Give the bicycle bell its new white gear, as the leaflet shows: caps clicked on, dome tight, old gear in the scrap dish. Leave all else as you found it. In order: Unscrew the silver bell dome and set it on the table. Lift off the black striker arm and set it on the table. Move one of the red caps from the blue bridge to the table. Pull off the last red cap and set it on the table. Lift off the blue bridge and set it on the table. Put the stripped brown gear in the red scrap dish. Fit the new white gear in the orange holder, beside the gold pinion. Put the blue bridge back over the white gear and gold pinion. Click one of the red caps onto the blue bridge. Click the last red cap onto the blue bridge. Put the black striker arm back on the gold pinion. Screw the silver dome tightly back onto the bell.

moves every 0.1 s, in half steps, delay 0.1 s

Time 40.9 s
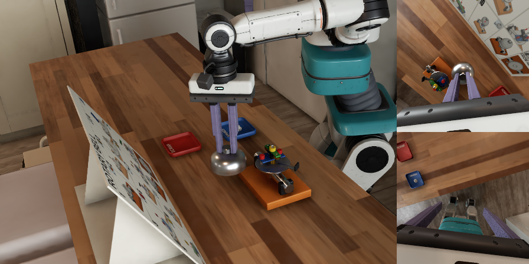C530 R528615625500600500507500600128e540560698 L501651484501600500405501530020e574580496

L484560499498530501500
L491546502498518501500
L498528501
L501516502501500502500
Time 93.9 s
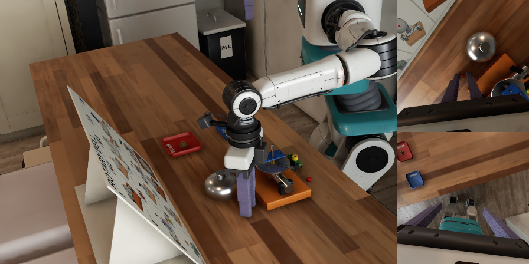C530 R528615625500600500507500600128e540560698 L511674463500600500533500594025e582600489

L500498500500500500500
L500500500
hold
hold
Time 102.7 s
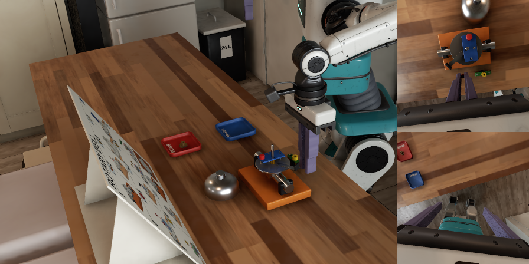C530 R528615625500600500507500600128e540560698 L546661487500600500463500593011e618579502

L445430507
L448450504
L460484503
L472514503
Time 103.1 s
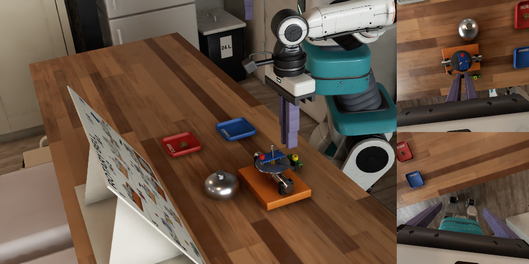C530 R528615625500600500507500600128e540560698 L535648488500600500464500593011e608578499

L486522501
L496514501
L500508500
hold
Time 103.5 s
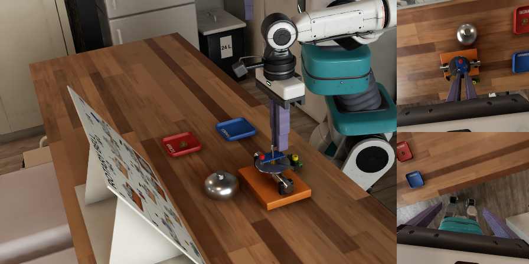C530 R528615625500600500507500600128e540560698 L532651488500600500464500593011e607579498

L500500500
hold
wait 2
L500502500
L500504500
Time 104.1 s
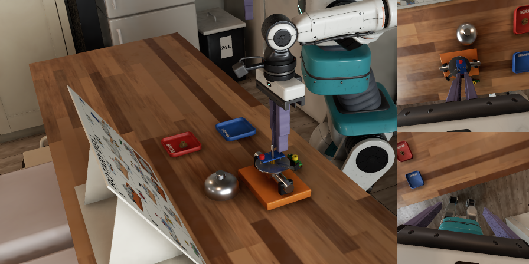C530 R528615625500600500507500600128e540560698 L532651488500600500464500593011e607579498

L500506500
L500508500
L500510500
L500510500
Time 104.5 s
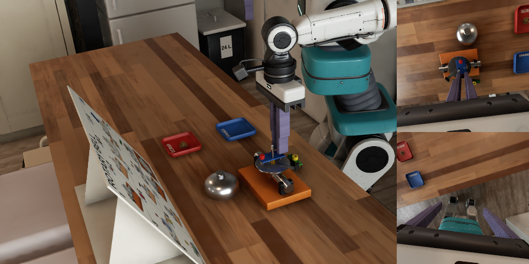C530 R528615625500600500507500600128e540560698 L532653488500600500464500593011e607580498

L500510500
L500512500
L500512500
L500512500
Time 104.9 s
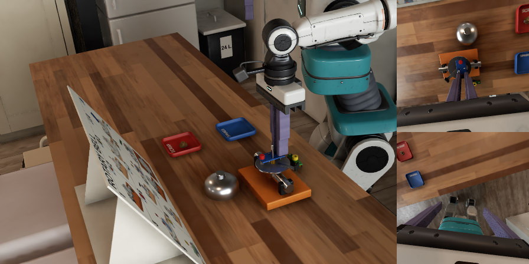C530 R528615625500600500507500600128e540560698 L532654488499600500464500593011e607580498

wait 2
L500506500
L500502500502500499511
hold
L500500500
hold
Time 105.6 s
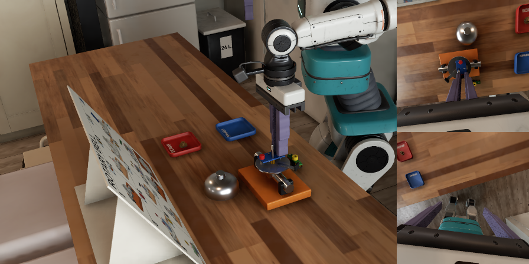C530 R528615625500600500507500600128e540560698 L532654488500600500464500593019e607580498

hold
hold
L500484500
L502468503500500500540
L511464512500500500540
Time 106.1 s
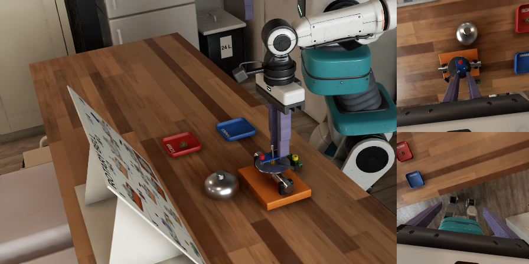C530 R528615625500600500507500600128e540560698 L532652488500600500463500593032e607579498

L519476525500500500523
L534512545
L544550557
L538568554
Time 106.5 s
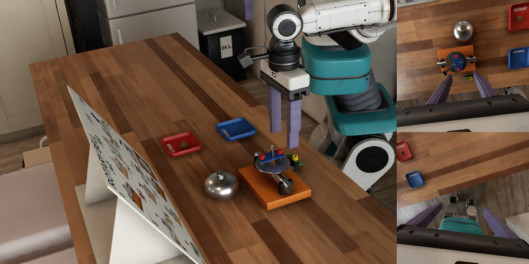C530 R528615625500600500507500600128e540560698 L538651495500600500463500593066e614577502

L527568539
L517552522
L507534510
L501516502
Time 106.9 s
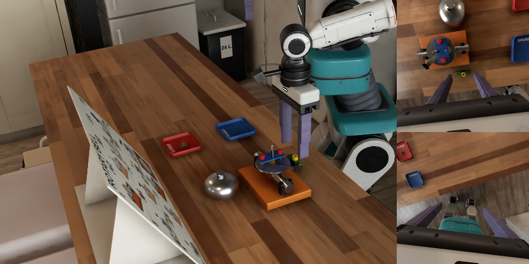C530 R528615625500600500507500600128e540560698 L543664503500600500463500593066e616577502

L500506500
hold
hold
hold
L500512500
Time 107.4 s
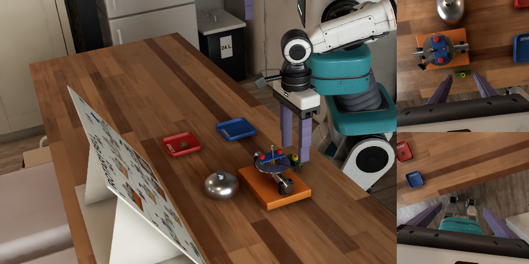C530 R528615625500600500507500600128e540560698 L543665503500600500464500593066e616577502

L500524500
L500530500e494512492
L500532500
L500524500
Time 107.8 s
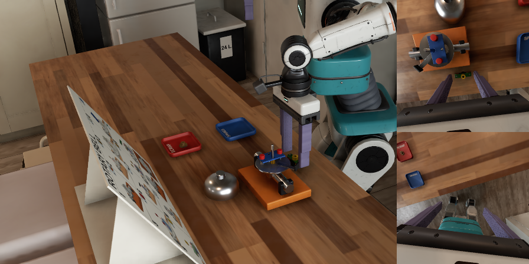C530 R528615625500600500507500600128e540560698 L543670503500600500464500593066e614579501

L501512502
L500504500
hold
hold
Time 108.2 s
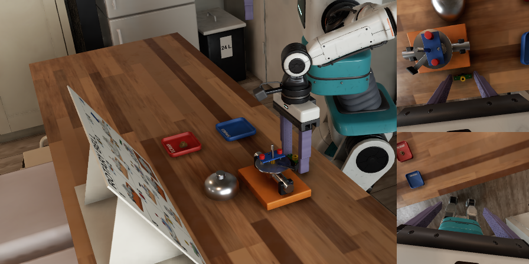C530 R528615625500600500507500600128e540560698 L543673503500600500464500593066e614580500

L500500500500500500483
hold
hold
hold
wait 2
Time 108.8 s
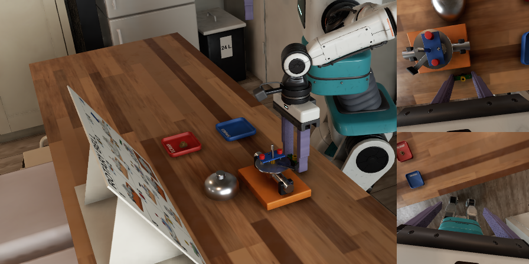C530 R528615625500600500507500600128e540560698 L543673503500600500464500593053e614580500

L500500500500500500494
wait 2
L500492500
L499480498
L495454494
L489430486
L478416474
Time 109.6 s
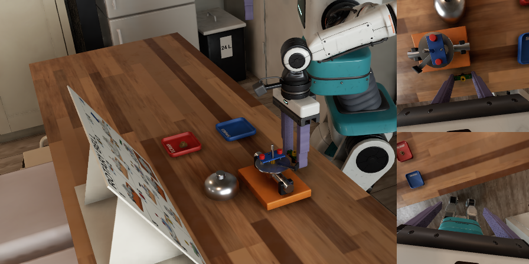C530 R528615625500600500507500600128e540560698 L543666502500600500463500593053e615578502

L469412463
L461416455
L457424450
L460440450
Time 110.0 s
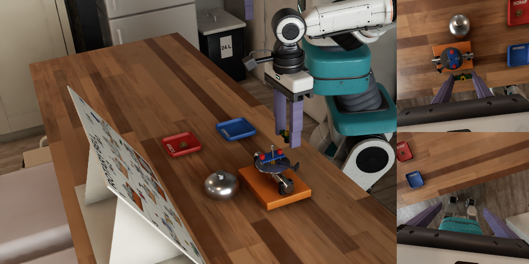C530 R528615625500600500507500600128e540560698 L535647493500600500464499593053e609578500

L463460455
L473492468
L483518480
L492522489
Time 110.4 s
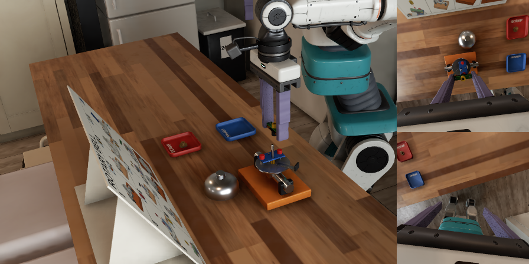C530 R528615625500600500507500600128e540560698 L529641485500600501463499593053e602579497

L498516497
hold
hold
hold
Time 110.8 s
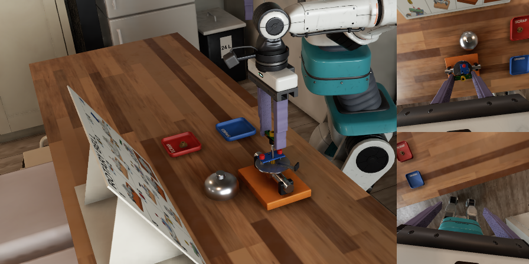C530 R528615625500600500507500600128e540560698 L528644484500600500464500593053e602579497

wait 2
L499500498
L499504498
L500508500
L500508500
L500508500
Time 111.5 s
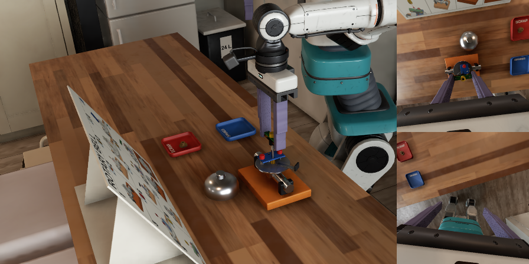C530 R528615625500600500507500600128e540560698 L528645484500600500464500593053e602580497

L500510500
L500514500
L500512500
L500510500
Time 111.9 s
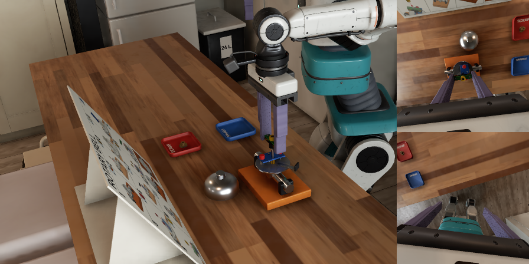C530 R528615625500600500507500600128e540560698 L528647484500600500464500593053e602580496

L500510500
L500510500
L500512500
L500510500
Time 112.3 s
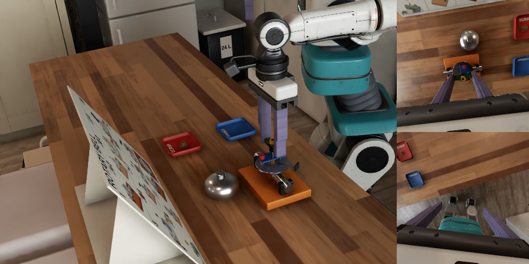C530 R528615625500600500507500600128e540560698 L528649484500600500464500593053e602581496

L500510500
L500510500
L500510500
L500510500
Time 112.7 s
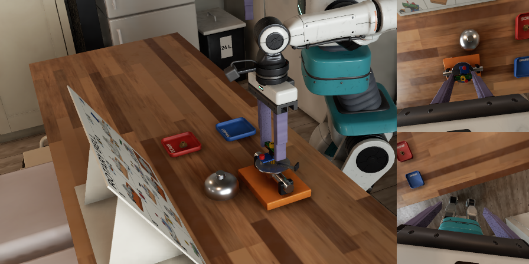C530 R528615625500600500507500600128e540560698 L528652484500600500464500593053e602581496

L500510500
L500508500
hold
hold
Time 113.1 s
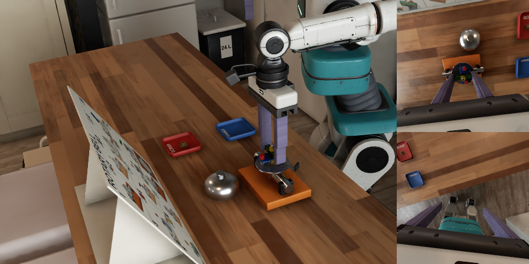C530 R528615625500600500507500600128e540560698 L528653484500600500464500593053e602581496

L500502500500500500511
hold
hold
hold
hold
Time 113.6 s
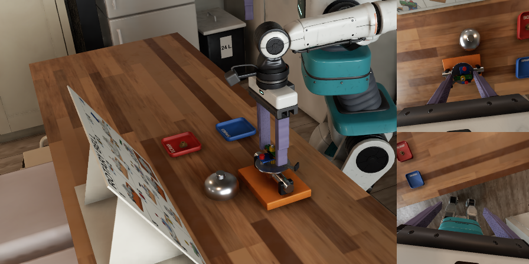C530 R528615625500600500507500600128e540560698 L528654484500600500464500593064e602581496

hold
L500472500
L497446500500498500472e498496501
L482448499500484500500
L464466499500470500500
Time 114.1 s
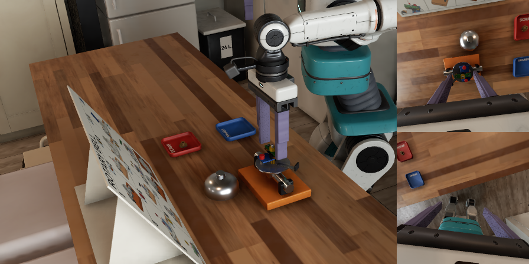C530 R528615625500600500507500600128e540560698 L528648484500600500463500593064e602581496

L452490499499464498500
L442508499500464500500
L439520499500464500500
L439526499500462500500
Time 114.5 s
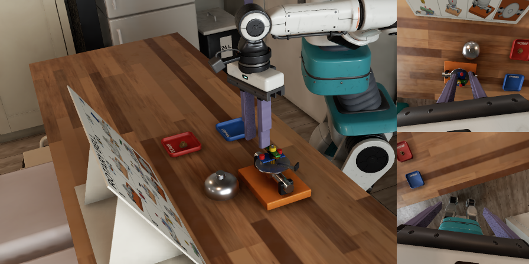C530 R528615625500600500507500600128e540560698 L516645484500600500438500579036e588582494

L442530499500462500500
L444532500500462503500
L447536500500464503500
L454538499500466503500
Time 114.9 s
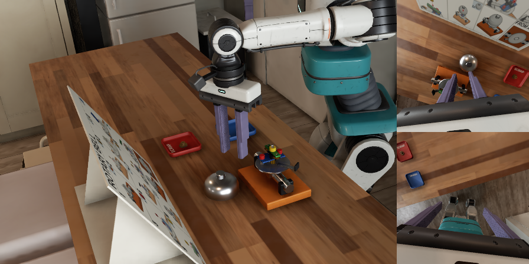C530 R528615625500600500507500600128e540560698 L504652484501600501418500558036e576583495

L469534499498478501500
L486526498498490501500
L496514501
hold
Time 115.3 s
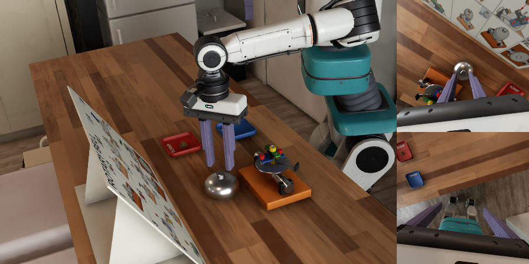C530 R528615625500600500507500600128e540560698 L498658483501600500411501545036e572583495

hold
hold
hold
L500516500
L500530500
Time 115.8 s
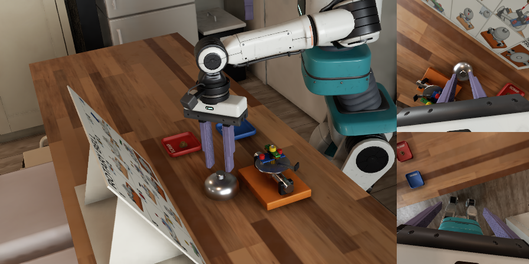C530 R528615625500600500507500600128e540560698 L498659484500600500411500546036e572584495

L499530498
L499520498
L500510500
hold
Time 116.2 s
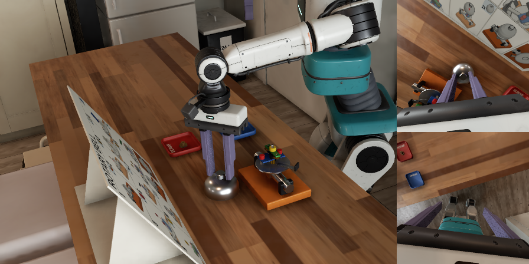C530 R528615625500600500507500600128e540560698 L498664483500600500411500546036e571586494

hold
L500498500500500500464
hold
hold
hold
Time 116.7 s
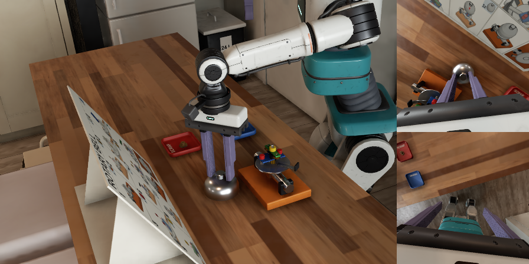C530 R528615625500600500507500600128e540560698 L498664483500600500411500546020e571586495

hold
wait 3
L500492500
L500482500500498500500
L506460501500484500500
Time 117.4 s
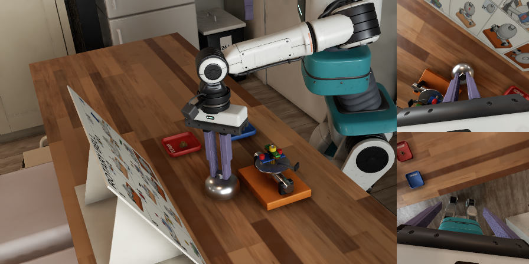C530 R528615625500600500507500600128e540560698 L498663483500600500411500545020e572585495

L513440500500470500500
L520432500500462500500
L528434501500462500500
L536438501500462500500
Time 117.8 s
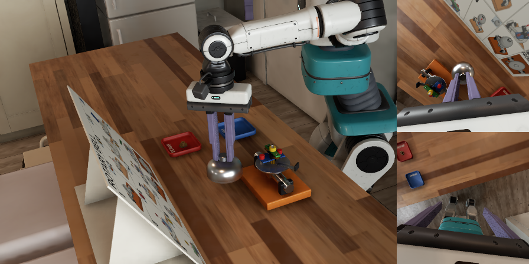C530 R528615625500600500507500600128e540560698 L502649483499600500402499521020e577579496

L541440501500462497500
L546444501500462497500
L548446501502462499500
L553450500500462500500
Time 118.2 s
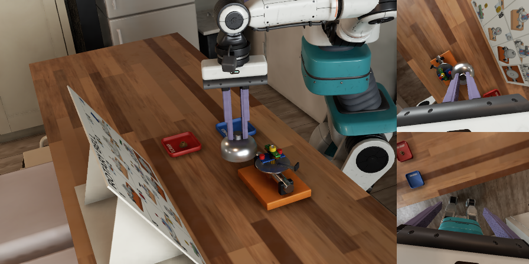C530 R528615625500600500507500600128e540560698 L512637484499600500400499492020e586573499

L553452500499462498500
L557462502500462497500e547484512
L557478502502464499500
L546510501502464499500
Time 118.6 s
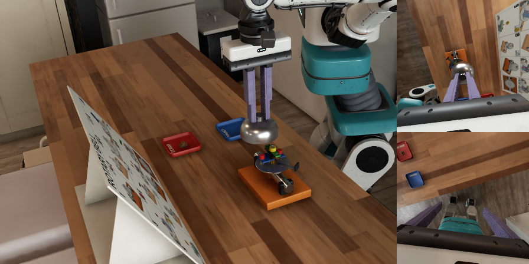C530 R528615625500600500507500600128e540560698 L524629484499600500407499463020e597570501

L530542500500468497500
L513556500499480498500
L503554500
L500540500
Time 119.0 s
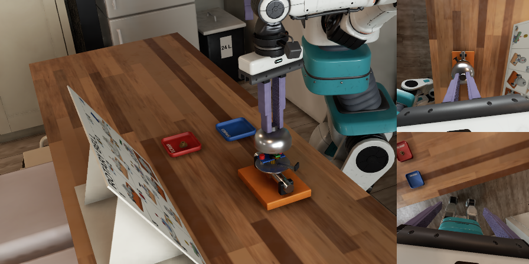C530 R528615625500600500507500600128e540560698 L528639484500600500414500449020e601571501

L500524500
L500510500
L500504500
hold
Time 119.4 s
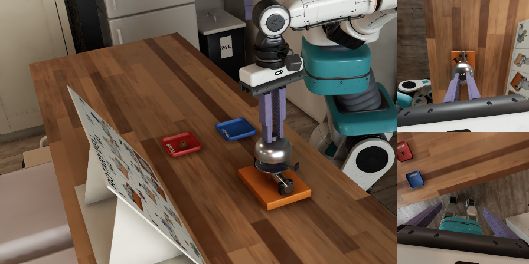C530 R528615625500600500507500600128e540560698 L528642484500600500414500449020e601572501

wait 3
L499502498
L499506498
L500506500
L501506502
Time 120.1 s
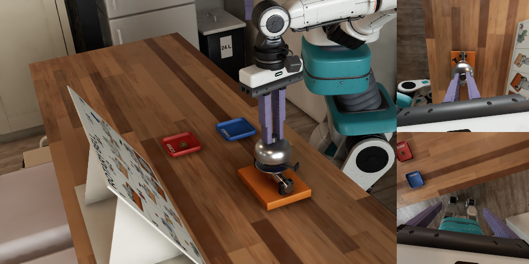C530 R528615625500600500507500600128e540560698 L528643484500600500414500449020e601572501

L500506500
L500504500
L500502500
hold
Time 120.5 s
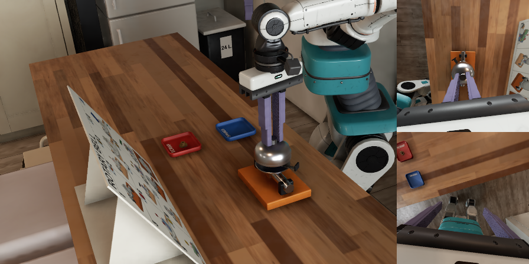C530 R528615625500600500507500600128e540560698 L528644484500600500414500449020e601572501

hold
L500502500500544500500
L500502500500590500500
L500502500500606500500
L500502500500608500500
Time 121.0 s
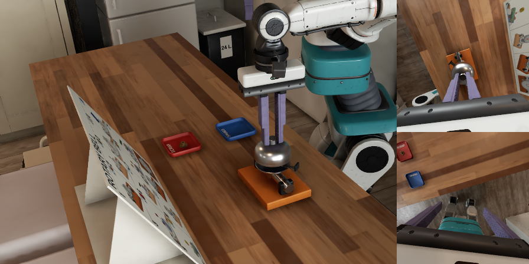C530 R528615625500600500507500600128e540560698 L528644484500600500400500500020e602577498

L500502500500608500500
L500502500500606500500
L500502500500606500500
L500502500500608500500e500532487
